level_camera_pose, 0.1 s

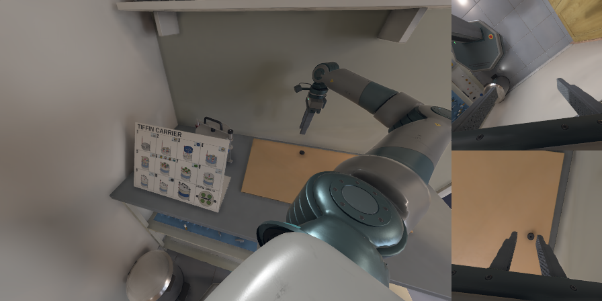R 386 419 637, 0 100 -1, 31 1 95, 41. L -498 265 -368, 0 100 0, -71 0 -70, 128. Base. Head -45 41. Camera 1459, 0 66 75, 100 0 0
R597605409500600499531501595041 L376566158500600500429500430128 B500500500 E500500

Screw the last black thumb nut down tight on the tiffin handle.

R608607411501600500516500599041
